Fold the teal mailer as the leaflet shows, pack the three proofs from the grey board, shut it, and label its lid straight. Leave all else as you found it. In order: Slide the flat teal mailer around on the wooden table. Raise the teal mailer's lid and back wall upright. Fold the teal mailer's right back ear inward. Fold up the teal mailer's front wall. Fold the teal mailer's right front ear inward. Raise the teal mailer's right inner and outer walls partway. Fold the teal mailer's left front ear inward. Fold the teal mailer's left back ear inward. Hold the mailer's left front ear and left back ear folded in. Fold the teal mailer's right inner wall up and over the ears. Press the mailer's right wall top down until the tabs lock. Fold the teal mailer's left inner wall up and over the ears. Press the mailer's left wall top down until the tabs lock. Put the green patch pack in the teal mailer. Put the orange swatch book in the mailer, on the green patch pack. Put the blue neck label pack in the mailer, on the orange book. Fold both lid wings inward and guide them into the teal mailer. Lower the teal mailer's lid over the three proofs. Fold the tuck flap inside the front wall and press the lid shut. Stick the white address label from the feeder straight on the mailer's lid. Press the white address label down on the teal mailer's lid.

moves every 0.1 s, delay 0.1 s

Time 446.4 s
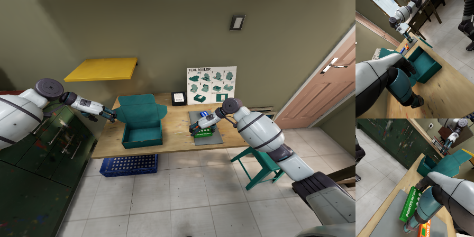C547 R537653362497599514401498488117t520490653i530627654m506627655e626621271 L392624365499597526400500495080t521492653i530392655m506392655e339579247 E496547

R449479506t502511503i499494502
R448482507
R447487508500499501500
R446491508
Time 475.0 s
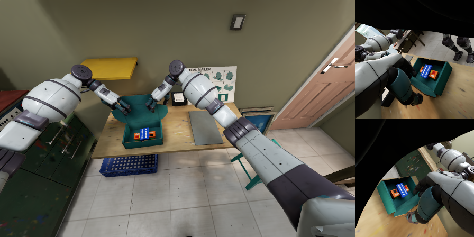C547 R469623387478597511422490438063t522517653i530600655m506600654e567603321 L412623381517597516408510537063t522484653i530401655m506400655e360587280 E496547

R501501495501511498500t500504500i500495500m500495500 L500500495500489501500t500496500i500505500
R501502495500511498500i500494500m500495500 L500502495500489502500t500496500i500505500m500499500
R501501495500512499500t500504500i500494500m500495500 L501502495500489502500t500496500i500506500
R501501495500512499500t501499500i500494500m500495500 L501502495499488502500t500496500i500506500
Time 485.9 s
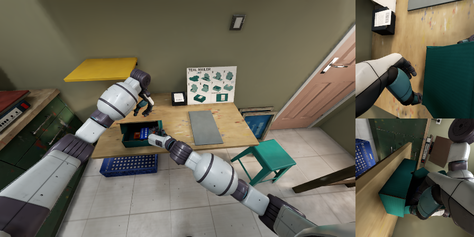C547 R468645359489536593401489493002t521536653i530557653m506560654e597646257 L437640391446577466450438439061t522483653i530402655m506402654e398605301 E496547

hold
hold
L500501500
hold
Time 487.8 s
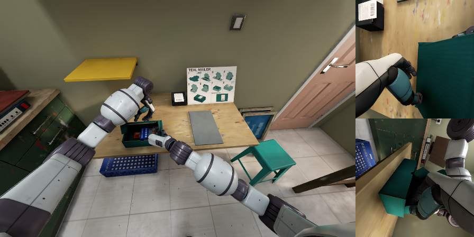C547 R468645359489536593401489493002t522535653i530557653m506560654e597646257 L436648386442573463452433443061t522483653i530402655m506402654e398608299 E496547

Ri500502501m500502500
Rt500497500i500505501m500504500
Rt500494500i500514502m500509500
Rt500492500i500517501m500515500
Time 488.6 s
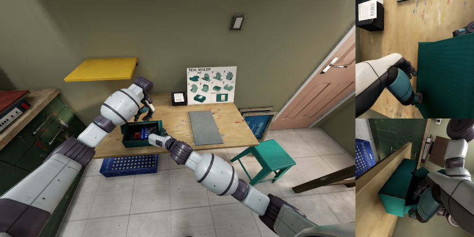C547 R468645359489536593401489493034t521525653i530579655m506579654e597646257 L436648386442573463452433443061t522483653i530402655m506402654e398608299 E496547

Rt500503500
R501500500t500503500
Rt500503500
Rt500503500
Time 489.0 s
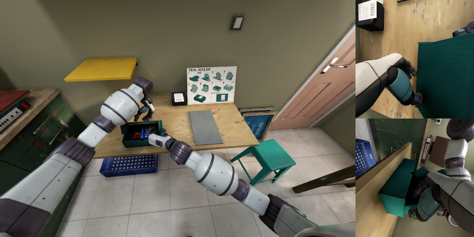C547 R468645359489536593401489493036t521527653i530583654m506583655e598646257 L436648386442573463452433443061t522483653i530402655m506402654e398608299 E496547

Rt500503500
Rt500503500
R500500498t500503500
R501496490
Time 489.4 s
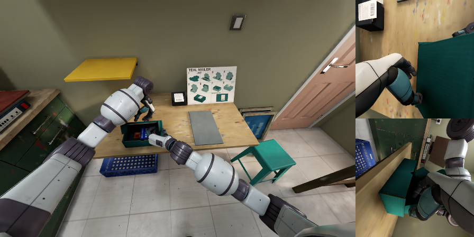C547 R469645358489536593401489493032t522531653i530583654m506583655e598646257 L436648386442573463452433443061t522483653i530402655m506402654e398608299 E496547

R503492480
R508490475
R513491475500501501500
R520493476498503502500
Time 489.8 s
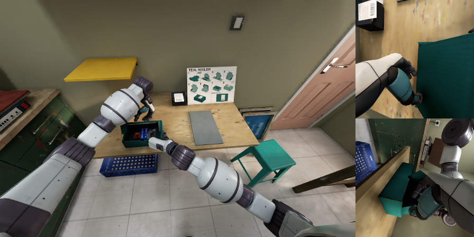C547 R471641350489536593401488493030t522533653i530583654m506583655e600646252 L436648386442573463452433443061t522483653i530402655m506402654e398608299 E496547

R525495475496505504500
R524497474493507508500 L500500499502500499500
R521499474491510510500 L499501499503500498500
R517498475490511511500 L498501498504500496500
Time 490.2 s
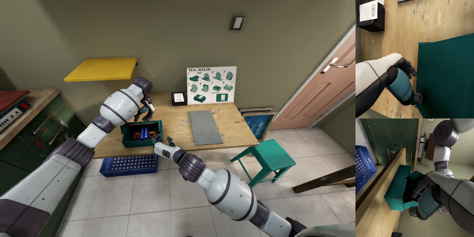C547 R481640339493543590402480502030t522533653i530583654m506583655e605647238 L436648386443574464452434442061t522483653i530402655m506402654e397608298 E496547

R513497476490512511500 L497501497505500495500
R504494480490512511500 L497502498506500495500
R495491485490512511500 L498503498506500495500
R487487489489512512500 L497504497507500494500t501499501
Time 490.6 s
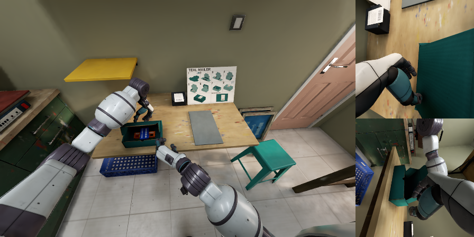C547 R485638330499556583409465522030t522533653i530583654m506583655e598651218 L436649386448580470448442437061t520484653i530402655m506402654e394610294 E496547

R482486491489511512500 L497503497506500494500t502498501
R480485492490511511500e443512482 L498502498504500496500
R481486492490512511500e453509493 L499501499t503497500
R482485492490512511500e464506505 Lt503497500
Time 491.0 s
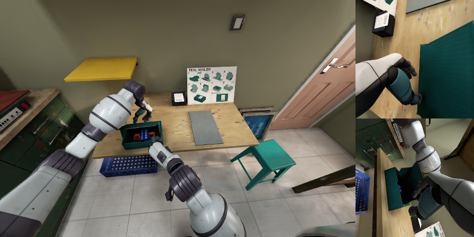C547 R479633325501569573421456543030t522533653i530583654m506583655e576657207 L436649385453585476444450434061t520483654i530402655m506402654e390613289 E496547

R482484492490511511500e470505513
R480485493489511511500e470504517
R477487495489511512500e469504521 Lt504497500
R472488498489511512500e466503525
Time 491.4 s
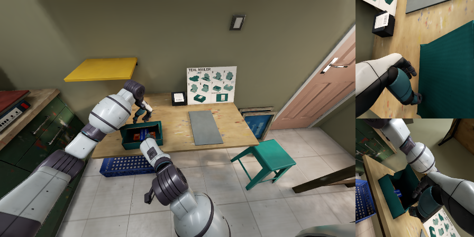C547 R470627321500579561438452562030t522533653i530583654m506583655e561660211 L435649385453585476444450434061t520483653i530402655m506402654e390613289 E496547

R469489501489511511500e464501529
R466489504490511511500e463499532
R465491504490510511500e464497533 Lt505497500
R465491504489510511500e465496534
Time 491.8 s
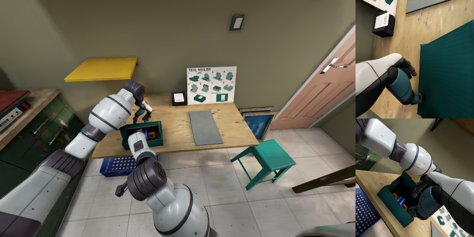C547 R456623321494587548458454578030t522533653i530583654m506583655e546660223 L435649385453585476444450434060t520483653i530402655m506402654e390613288 E496547

R467490504490510511500e468493533
R479494502494506507500e481495520
R493498500e494498507
Re500500501
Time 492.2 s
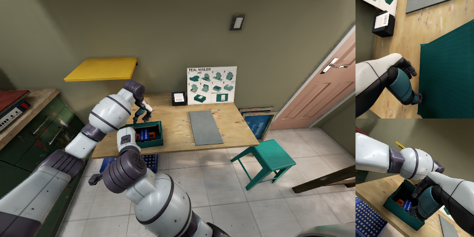C547 R445620322488591539473460587030t522533653i530583654m506583655e534658235 L435649385453585476444450434060t521482653i530402655m506402654e390613288 E496547

hold
R500500500500500500500
hold
R502495508502499501500e511499520
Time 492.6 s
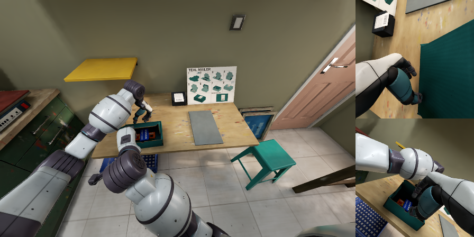C547 R445620322488591539473459587030t522533653i530583654m506583655e534658235 L435649385453585476444450434060t522482653i530402655m506402654e390613288 E496547

R507484521504497502500e530494554
R510481531505497502500e536489564
R508486534505497502500e535486558
R504500526503497501500e531489540 Lt502499499
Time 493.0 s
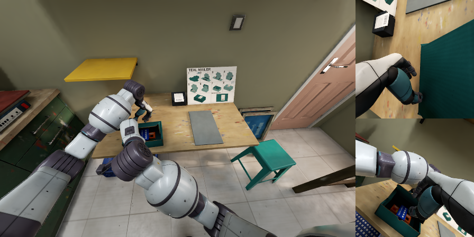C547 R448614331485589544471454584030t522533653i530583654m506583655e543656252 L435649385453585476444450434059t523481653i530402655m506402654e389613288 E496547

R502511517e523496516
R501520505501500501500e517502495 L499501498500499500500
R501526493501500501500e517506483 L500500497499498501500t502499500
R502530486e519508477 L500499496498497502500
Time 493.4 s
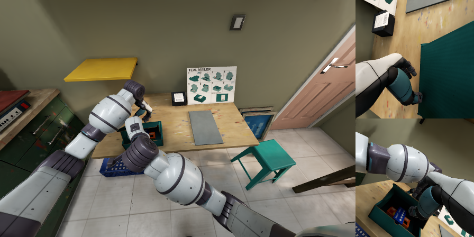C547 R448620337483588545470452582030t522533653i530584654m506583655e553653261 L435650384453584475445449434058t523481652i530402655m506402654e390613288 E496547

R502531483501500500500e519507474 L500498495498497502500t500500501
R502533483501500500500i500499500e519506474 L499499495501497500500t498501501
R501535483e518505475 L498501495504498497500t497501500
R501537485e517505477 L496503494507499494500t498501500
